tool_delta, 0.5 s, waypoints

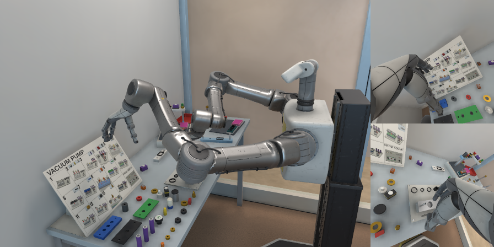R -4 651 1215, 8 99 -13, -45 15 88, 24, tips 15 23 122, 17 79 123, 6 47 80, -11 43 71. L -275 471 1077, 0 100 0, 95 0 -31, 104, tips 9 10 133, 25 -112 135, 6 -113 135, -11 -113 131. Base. Camera 1583, -2 36 93, 100 5 0

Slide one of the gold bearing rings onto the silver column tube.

R572435567503505527499t500500500i500499500m500499500r500500500 L500500500 B500500500
